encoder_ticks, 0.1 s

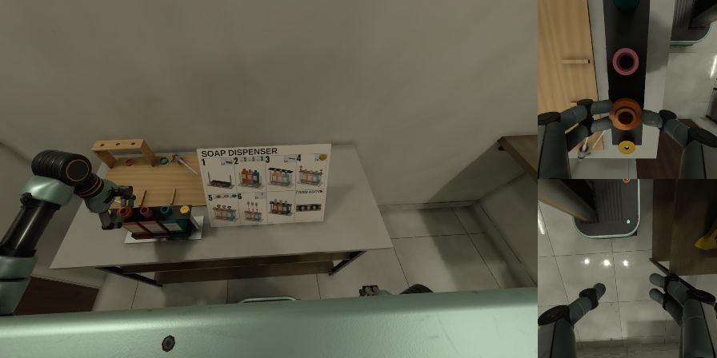R joints -58 31 134 17 -72 22, 129 -303 818, 0 0 -100, 100 0 0, 59, tips 0 -39 145, 12 38 146, -12 38 146. L joints 2 48 109 50 -104 12, 415 423 956, 1 0 -100, -100 5 -1, 32, tips 0 24 128, 12 -25 130, -12 -25 130. Torso joints 796. Base. Camera 122 -3 1545, 56 -3 -83, -5 -100 0
1388,2405,3569,2237,1224,2301,59,0,-39,145,12,38,146,-12,38,146,2067,2598,3287,2618,870,2182,32,0,24,128,12,-25,130,-12,-25,130,796,0,0,2048

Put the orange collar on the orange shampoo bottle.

1388,2405,3569,2237,1224,2301,60,0,-39,145,12,39,147,-12,39,147,2064,2589,3283,2607,874,2177,17,0,19,127,12,-22,130,-12,-21,129,796,0,0,2048
